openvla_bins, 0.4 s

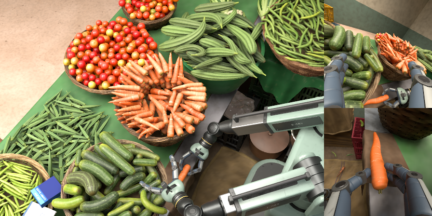R 115 298 1860, -56 81 17, -80 -58 16, 26, tips 0 -22 146, 12 21 147, -12 21 147. L -15 245 1489, -50 -51 70, 72 -69 2, 126, tips 0 75 145, 12 -74 147, -12 -74 147. Camera 1728, -4 -56 -83

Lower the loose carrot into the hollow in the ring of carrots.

130 123 117 127 129 128 19 128 138 123 128 120 124 128 120 125 128 128 128 128 128 128 255 128 128 128 128 128 128 128 128 128
